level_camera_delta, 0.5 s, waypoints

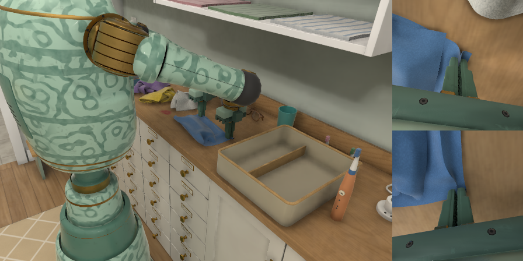R 144 583 1001, 0 100 0, 81 -1 58, 3. L 42 583 1179, 0 100 0, 82 0 57, 2. Base. Camera 600, 2 49 87, 100 -3 0

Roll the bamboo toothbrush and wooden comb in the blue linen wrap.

R522499524500500499499 L515495524501500500498 B500500500
